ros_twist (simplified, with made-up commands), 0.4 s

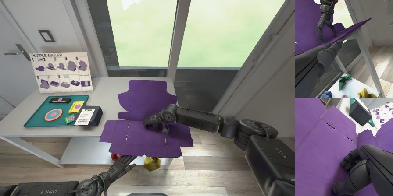R 473 -20 815, 0 -1 -100, 32 95 -1, 39, tips 13 12 105, 17 64 105, 3 64 105, -10 66 102, -24 68 92. L 260 94 767, 10 -43 -90, -82 47 -32, 23, tips 47 -87 62, 23 -120 81, 3 -126 89, -15 -123 80, -34 -103 71. Base. Head 0 45. Camera 130 1 1415, 71 0 -71, 0 -100 0

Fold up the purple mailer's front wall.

right_twist: {linear: {x: 0.000, y: 0.000, z: 0.000}, angular: {x: 0.00, y: 0.00, z: 0.00}}
right_gripper: {position: 0.041}
right_thumb: {thumb_x: 0.001, thumb_y: 0.001, thumb_z: -0.002}
right_index: {index_x: 0.000, index_y: 0.004, index_z: 0.002}
right_middle: {middle_x: -0.003, middle_y: 0.002, middle_z: 0.001}
right_ring: {ring_x: 0.000, ring_y: 0.000, ring_z: 0.000}
right_little: {little_x: 0.000, little_y: 0.000, little_z: 0.000}
left_twist: {linear: {x: 0.051, y: -0.022, z: 0.083}, angular: {x: 0.09, y: 0.10, z: 0.09}}
left_gripper: {position: 0.025}
left_thumb: {thumb_x: 0.000, thumb_y: 0.000, thumb_z: 0.000}
left_index: {index_x: 0.000, index_y: 0.000, index_z: 0.002}
left_middle: {middle_x: 0.001, middle_y: -0.003, middle_z: -0.005}
left_ring: {ring_x: 0.000, ring_y: 0.000, ring_z: 0.000}
left_little: {little_x: 0.000, little_y: 0.000, little_z: 0.000}
cmd_vel: {linear: {x: 0.000, y: 0.000}, angular: {z: 0.000}}
head: {pan: 0.00, tilt: 0.00}
